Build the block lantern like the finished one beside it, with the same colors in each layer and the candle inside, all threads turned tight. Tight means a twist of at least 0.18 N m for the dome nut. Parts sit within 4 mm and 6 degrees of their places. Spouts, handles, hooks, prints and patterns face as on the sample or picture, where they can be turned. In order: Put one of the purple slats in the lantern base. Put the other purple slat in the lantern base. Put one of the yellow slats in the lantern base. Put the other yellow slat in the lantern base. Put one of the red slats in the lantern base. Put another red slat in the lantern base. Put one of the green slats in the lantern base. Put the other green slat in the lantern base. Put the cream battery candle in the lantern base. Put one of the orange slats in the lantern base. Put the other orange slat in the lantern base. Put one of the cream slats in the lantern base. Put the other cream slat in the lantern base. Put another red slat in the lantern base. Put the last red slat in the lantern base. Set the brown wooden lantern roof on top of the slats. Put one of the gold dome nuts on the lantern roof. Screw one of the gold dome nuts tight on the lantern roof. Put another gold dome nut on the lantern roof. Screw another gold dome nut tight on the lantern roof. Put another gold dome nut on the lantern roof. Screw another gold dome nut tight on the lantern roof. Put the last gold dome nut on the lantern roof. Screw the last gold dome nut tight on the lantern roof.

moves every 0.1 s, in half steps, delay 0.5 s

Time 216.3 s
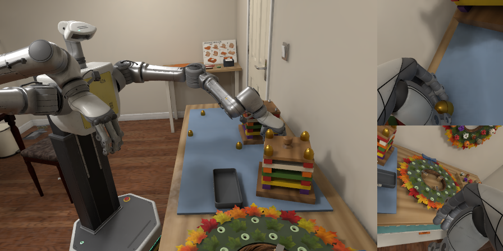C525 R441577389500600500579500439030t515528634i525573635m507574635r489574632e338533376 L578634475507596528412493546020t516467634i525432635m507431635r489436631e501571547

L497478467t500491498
L496488455t500490498
L497500452t500490498
R499498503 L499506462t500489497i499507498m500504499
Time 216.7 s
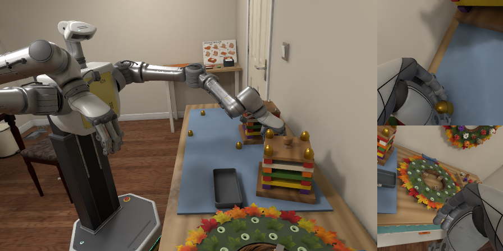C525 R441577389500600500579500439030t515528634i525573635m507574635r489574632e338533376 L578633475507596528412493546020t516467634i525432635m507431635r489436631e502570547

L497502475t500488496i499508498m500505498
L497498492t500490497i499507499m500504499
L496498501t499492498i499505499
Lt499492498
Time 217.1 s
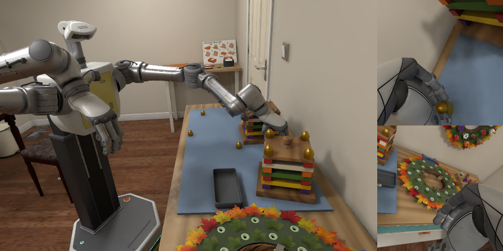C525 R441577389500600500579500439030t515528634i525573635m507574635r489574632e338533376 L578630468507596528412493546019t516466634i525433635m507431635r489436631e498571536

Lt499491498
Lt500489497i499507498m499505498r500502500
L497502503t500489497
L497508503500498500500t500489497
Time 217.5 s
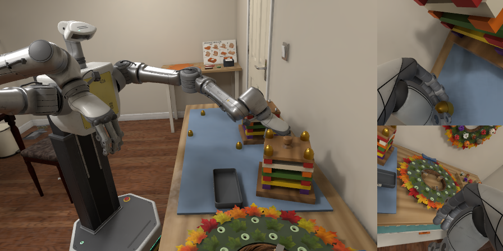C525 R441577389500600500579500439030t515528634i525573635m507574635r489574632e338533376 L578631462507596528412493546018t516466634i525433636m507431635r489436631e496572530

L497512503t500489497
L497510503t500492498i499505499m500504499
L497506503t500497500i500502500m500501500
Lt500501500i500499500m500499500
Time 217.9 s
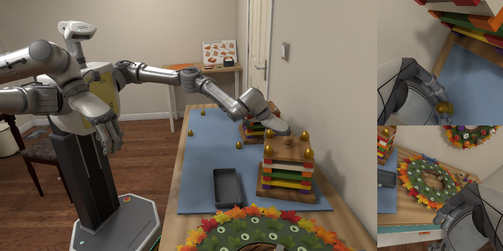C525 R441577389500600500579500439030t515528634i525573635m507574635r489574632e338533376 L578631462507596528412493546018t516467634i525434635m506432635r489437631e496572530

Lr500499500
Lt500501500i500499500m500499500r500498500
Lt500501500i500499500r500498500
Lt500503500i500497500m500497500r500496500
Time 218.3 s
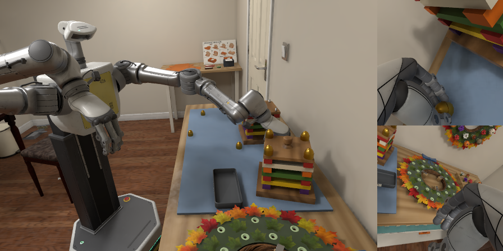C525 R441577389500600500579500439030t515528634i525573635m507574635r489574632e338533376 L578634462507596528411493546018t516467634i525434636m506432635r489438631e495574529

Lt499507500i500490500m500494500r500491500
Lt499505500i499489500r500490500
Li499490499r500491500
hold
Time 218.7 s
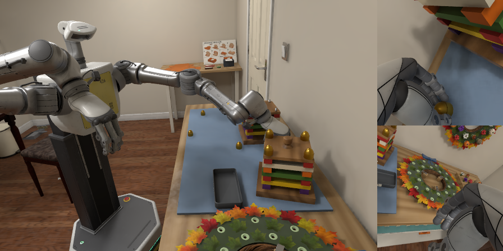C525 R441577389500600500579500439030t515528634i525573635m507574635r489574632e338533376 L578634462507596528411493546022t515469634i525432636m506430635r489437631e495574529

Li500499500
Li500503501
Li500504501
Li501504500
